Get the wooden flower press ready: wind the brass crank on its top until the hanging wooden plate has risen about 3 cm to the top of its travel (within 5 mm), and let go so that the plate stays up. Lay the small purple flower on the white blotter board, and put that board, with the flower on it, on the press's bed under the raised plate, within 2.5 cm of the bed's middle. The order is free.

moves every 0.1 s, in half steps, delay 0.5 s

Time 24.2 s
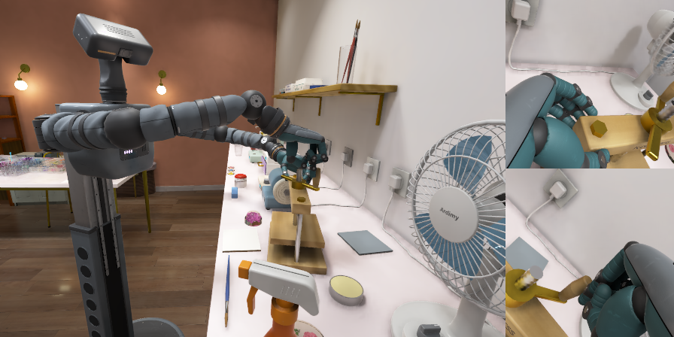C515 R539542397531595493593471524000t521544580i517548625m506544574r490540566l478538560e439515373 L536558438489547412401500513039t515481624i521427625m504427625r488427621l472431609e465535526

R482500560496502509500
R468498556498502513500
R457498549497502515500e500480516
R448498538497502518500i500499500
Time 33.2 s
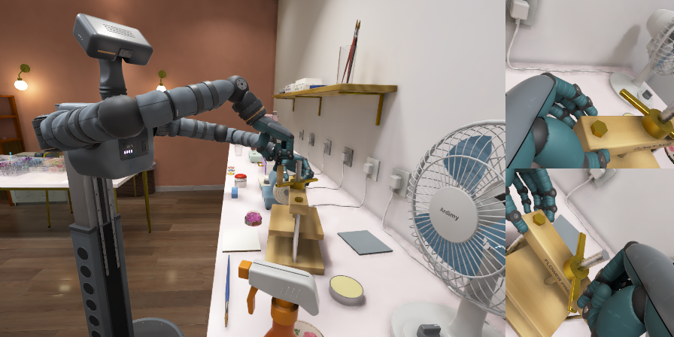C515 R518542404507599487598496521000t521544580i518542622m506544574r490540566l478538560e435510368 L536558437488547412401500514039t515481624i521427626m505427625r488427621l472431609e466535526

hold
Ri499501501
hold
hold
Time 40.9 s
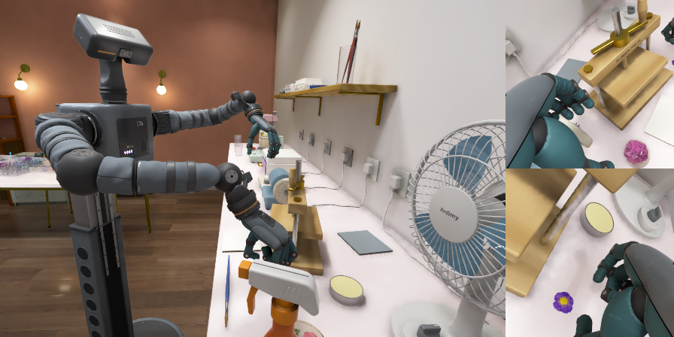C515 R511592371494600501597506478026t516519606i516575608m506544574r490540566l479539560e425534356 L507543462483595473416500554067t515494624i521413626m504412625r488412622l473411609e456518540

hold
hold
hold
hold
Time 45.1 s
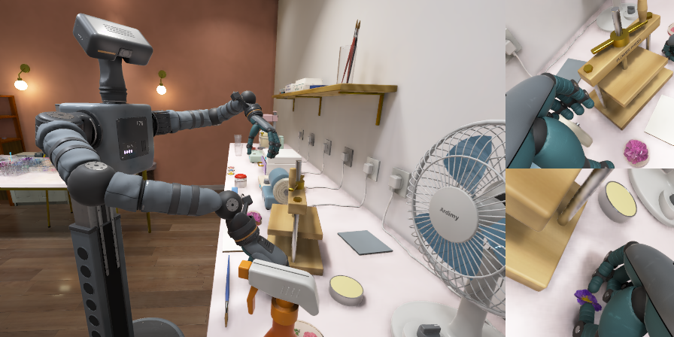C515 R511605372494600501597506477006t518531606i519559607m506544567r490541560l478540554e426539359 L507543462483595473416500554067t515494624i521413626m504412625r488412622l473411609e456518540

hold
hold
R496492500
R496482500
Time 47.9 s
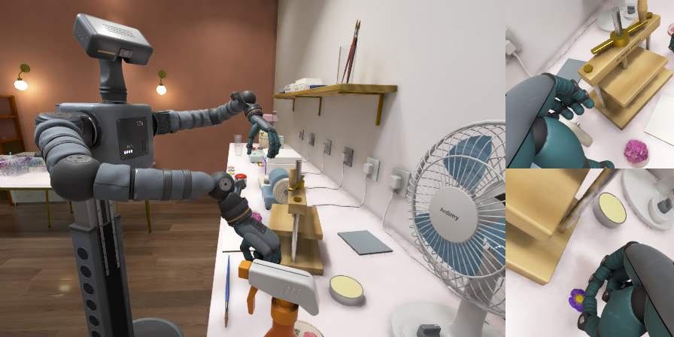C515 R507595374494600501597506477000t517539606i520552608m506544569r490541562l479539556e423535355 L507543462483595473416500554067t515494624i521413626m504412625r488412622l473411609e456518540

R497508499r500500501
R499528498501500502500
R500540500502500503500
R500534500
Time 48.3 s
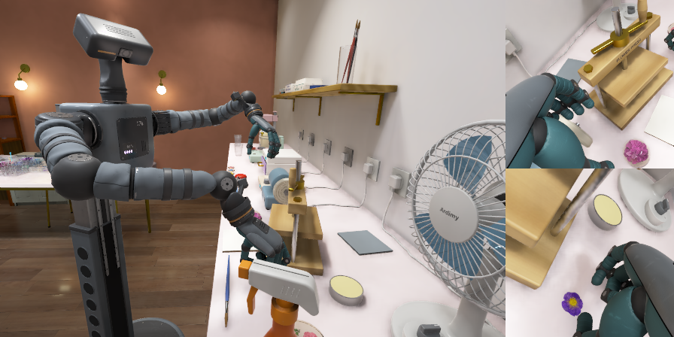C515 R508594373494600501597506477023t516520607i516573608m506543573r490541565l479539559e423534355 L507543462483595473416500554067t515494624i521413626m504412625r488412622l473411609e456518540

R497526499
R496520500
R496516500
hold
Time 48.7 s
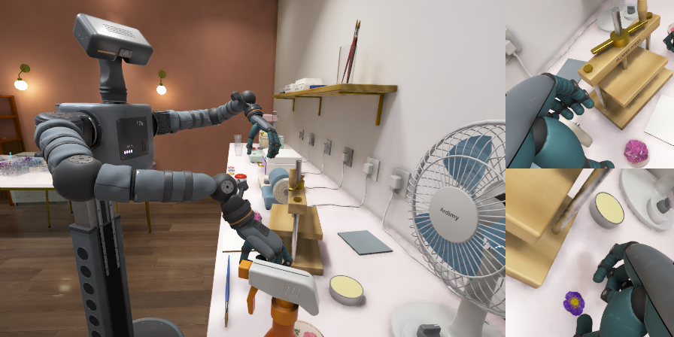C515 R508597373493600502597507477025t516519606i516575607m506543574r490541566l478539560e424536355 L507543462483595473416500554067t515494624i521413626m504412625r488412622l473411609e456518540

hold
Rt500501500i500499500
Rt501504500i501495500
hold
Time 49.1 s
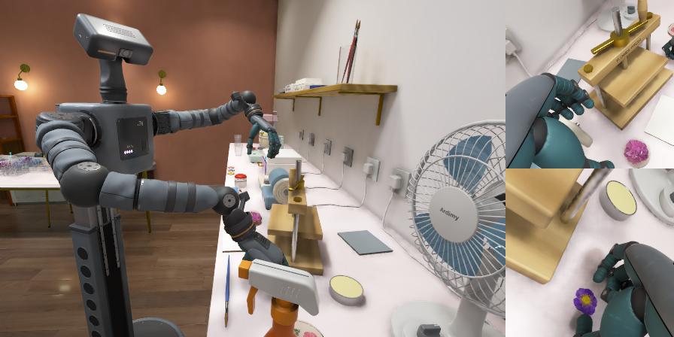C515 R508603373492600502597508477025t516519606i516575607m506543574r490541566l478539560e425539357 L507543462483595473416500554067t515494624i521413626m504412625r488412622l473411609e456518540

Ri501495500
Ri500496501
Rt500501500i500496501
Rt500503500i500495500
Rt500504500i500495500
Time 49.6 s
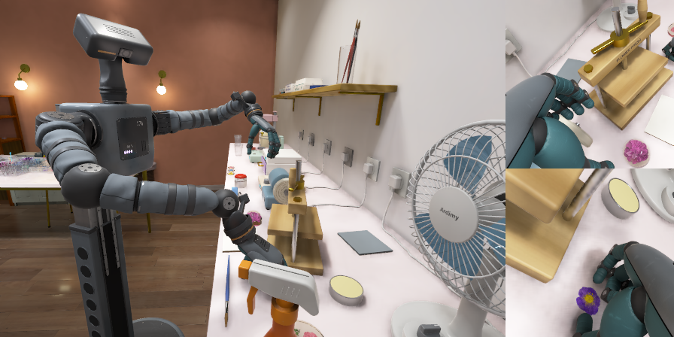C515 R508605373492600502597508477020t517522606i517571607m506543574r490541566l478539560e425540357 L507543462483595473416500554067t515494624i521413626m504412625r488412622l473411609e456518540

Ri501495500
Rt500501500i500499500
R497500499t500502499i500497499m500500499r500500499l501500499
Rt500503499i500497498m500500497r500500497l501500497
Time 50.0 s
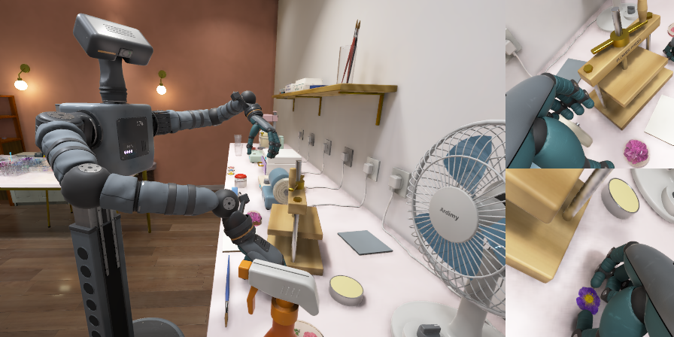C515 R508604373492600502597508477016t517524606i517566608m506543574r490541566l478539560e425539357 L507543462483595473416500554067t515494624i521413626m504412625r488412622l473411609e456518540

Rt500501500i500499500m500500501r500499500l501500500
Rt501504500i501496500r500500501l500500501
Rt500504501i500496501
R496502500t500501500
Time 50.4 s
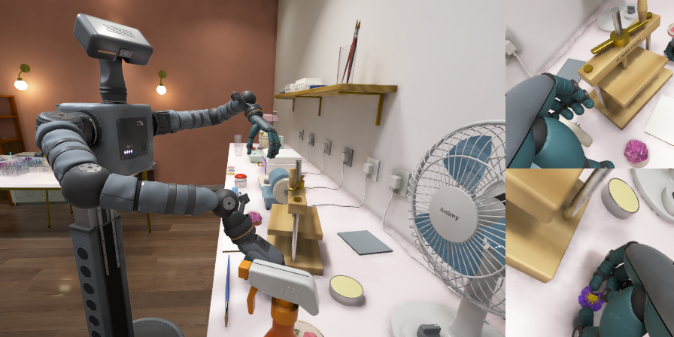C515 R508605373492600502597508477011t517527606i518563608m506543574r490541566l479539560e425539357 L507543462483595473416500554067t515494624i521413626m504412625r488412622l473411609e456518540

Rt500498500i500495500
R497502499i500495500
hold
R496502500t500501500i500500499
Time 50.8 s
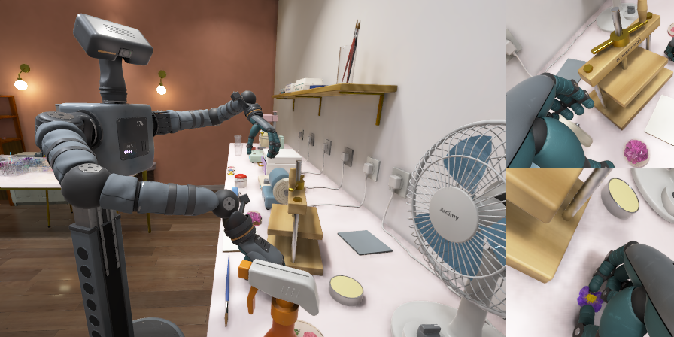C515 R508605373492600502597508477005t517531606i518559608m507543574r490540566l479539559e425540357 L507543462483595473416500554067t515494624i521413626m504412625r488412622l473411609e456518540

Rt500504499i500499499m500500498r500500499l500500499
R496504500i500498499m500500497r500500497l500500497
hold
Rt500502499m500500497r500500497
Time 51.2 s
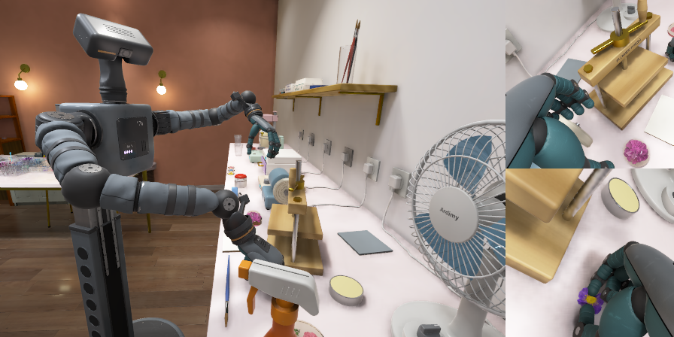C515 R509605373493600502597508477004t517529606i519554608m507543575r490540566l479539560e425540357 L507543462483595473416500554067t515494624i521413626m504412625r488412622l473411609e456518540

R496500500t500502500i500499501m500500497r500500497l501501498
Rm500500497l501501498
Rt500502500i500499501m500500497r500501497l500501498
Ri500498500l500501498
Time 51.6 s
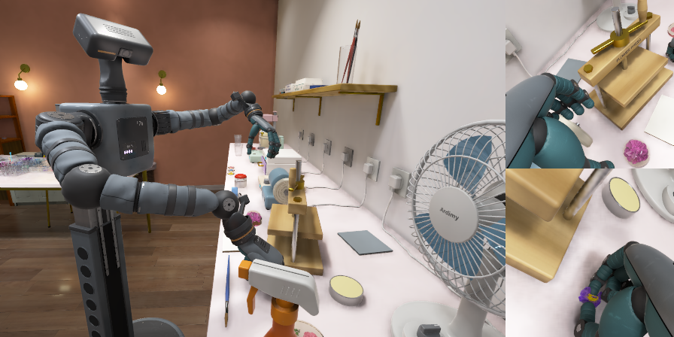C515 R508605373493600502597508477000t517533605i519552606m507543572r490540564l479539557e425540358 L507543462483595473416500554067t515494624i521413626m504412625r488412622l473411609e456518540

Rt500502499m500501498r499501498
R497498499t500502499i500497499
R497482499
R496462500t500502499
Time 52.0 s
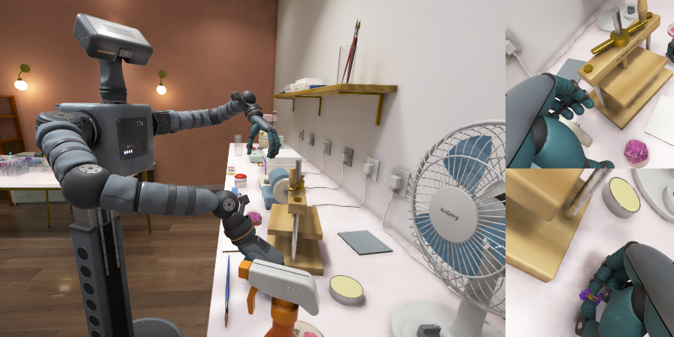C515 R508605373493600502597508477000t517535606i519551607m507543569r491541561l479540555e425540358 L507543462483595473416500554067t515494624i521413626m504412625r488412622l473411609e456518540

R491448505500500500500
R484446512499500503500
R462460527500500504500
R441480546502500508500
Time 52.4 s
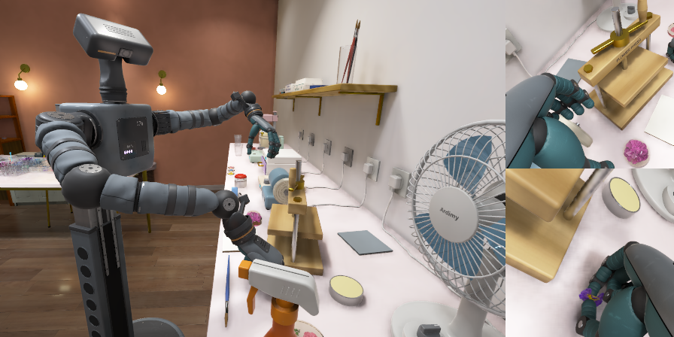C515 R508604373492600502597508477000t517535606i519551607m507544567r490541559l479541554e425539357 L507543462483595473416500554067t515494624i521413626m504412625r488412622l473411609e456518540

R436492561503500510500
R442496574503498512500e508494505
R459498584503498512500e527496521
R482498592503500512500e545500541
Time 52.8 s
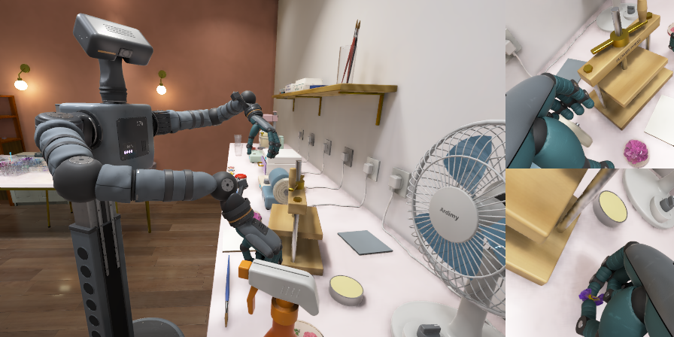C515 R506594375491600502597509477000t517535606i519551607m507544567r490541559l479541554e424536355 L507543462483595473416500554067t515494624i521413626m504412625r488412622l473411609e456518540

R497496597503500512500e557500557
R506496596502500511500
R506504585503500510500
R504514570502500508500
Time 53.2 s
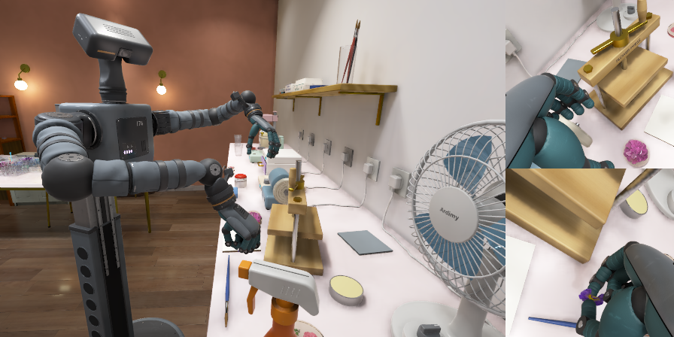C515 R492592392483598504596517478000t517535606i519551607m507544567r490541559l479541554e423534354 L507543462483595473416500554067t515494624i521413626m504412625r488412622l473411609e456518540

R499530542
R497542515
R497540499
R498528497
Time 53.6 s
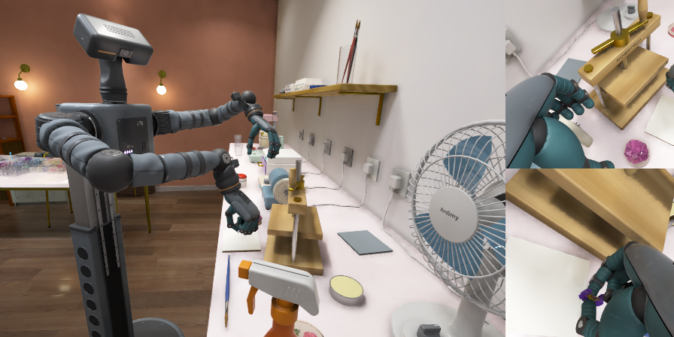C515 R493592413474597505594526478000t517535606i519551607m507544567r490541559l479541554e434535367 L507543462483595473416500554067t515494624i521413626m504412625r488412622l473411609e456518540

R497516499
hold
R497500499
hold
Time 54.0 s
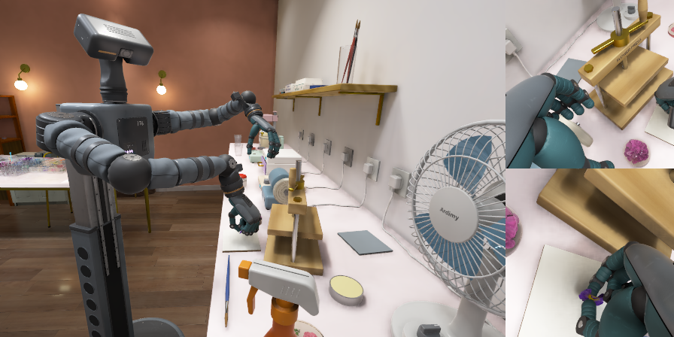C515 R493600419473596506594528478000t517535606i519551607m507544567r490541559l479541554e436539372 L507543462483595473416500554067t515494624i521413626m504412625r488412622l473411609e457518540

hold
hold
hold
R496500498
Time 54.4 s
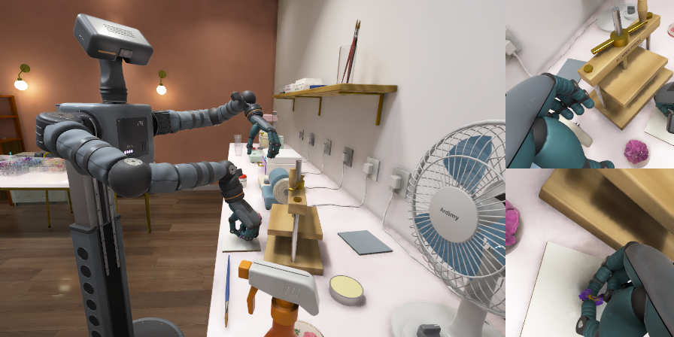C515 R494602419473596506594528478000t517535606i519551607m507544567r490541559l479541554e436540373 L507543462483595473416500554067t515494624i521413626m504412625r488412622l473411609e456518540

hold
Ri501496498
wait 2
Li500499499
Lt500508500i500489497m500495499r500498500l500499500
Lt499522497i500478494m500481496r500488498l499494498
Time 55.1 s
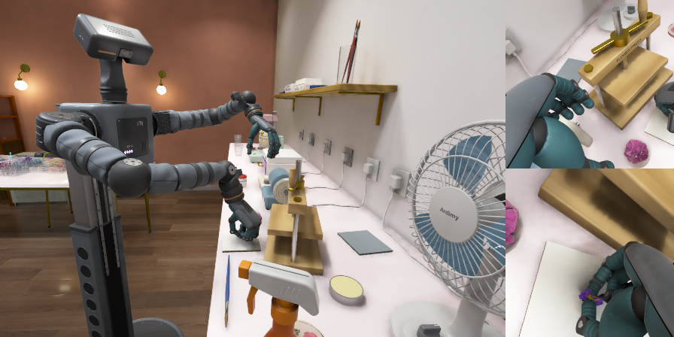C515 R493602419473596506594528478000t517535606i519551607m507544567r490541559l479541554e436540372 L507543462483595473416500554067t515494624i521413626m504412625r488412622l473411609e456518540

Lt499533489i500468488m500470490r500473492l499486493
Lt500532484i500471486m500469487r500468488l497472482
Lt499522486i500481489m500475487r500471486l498472479
Lt500511490i500489492m500485491
